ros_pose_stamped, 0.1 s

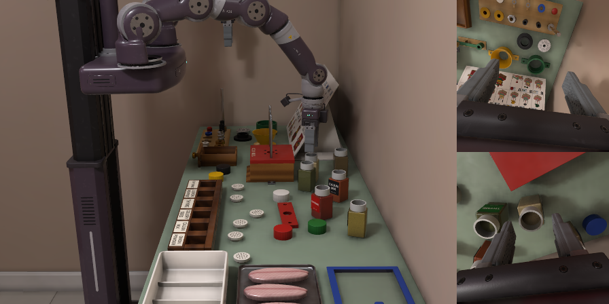R 536 -21 116, -2 0 -100, 27 96 -1, 55. L 271 479 378, 0 0 -100, 0 100 0, 94. Base. Camera 356 -1726 649, -4 95 -31, 100 4 -3
right_pose: {position: {x: 0.5365, y: -0.0206, z: 0.1158}, orientation: {x: -0.137, y: -0.991, z: 0.002, w: 0.008}}
right_gripper: {position: 0.0550}
left_pose: {position: {x: 0.2710, y: 0.4790, z: 0.3775}, orientation: {x: 0.000, y: -1.000, z: 0.001, w: 0.001}}
left_gripper: {position: 0.0940}
base: {forward: 0.0000, left: 0.0000, turn_left: 0.000}

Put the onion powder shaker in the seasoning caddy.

right_pose: {position: {x: 0.5371, y: -0.0198, z: 0.1111}, orientation: {x: -0.136, y: -0.991, z: 0.000, w: 0.004}}
left_pose: {position: {x: 0.2710, y: 0.4791, z: 0.3774}, orientation: {x: 0.000, y: -1.000, z: 0.000, w: 0.001}}
